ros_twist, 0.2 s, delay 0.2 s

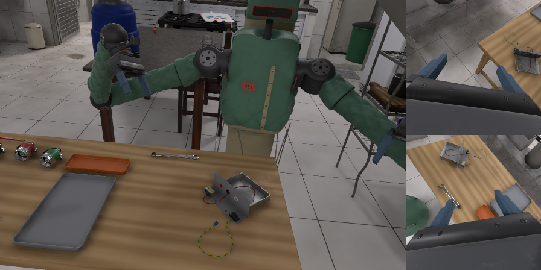R 601 -374 245, 48 58 -66, 88 -31 37, 89. L 798 353 243, 63 -44 -65, -63 -77 -9, 110. Camera 1420 4 621, -84 -16 -51, -22 97 6

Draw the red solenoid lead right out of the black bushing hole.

right_twist: {linear: {x: 0.078, y: 0.163, z: -0.079}, angular: {x: -0.34, y: -0.31, z: 0.54}}
right_gripper: {position: 0.064}
left_twist: {linear: {x: 0.003, y: -0.003, z: -0.002}, angular: {x: 0.00, y: 0.00, z: 0.00}}
left_gripper: {position: 0.110}
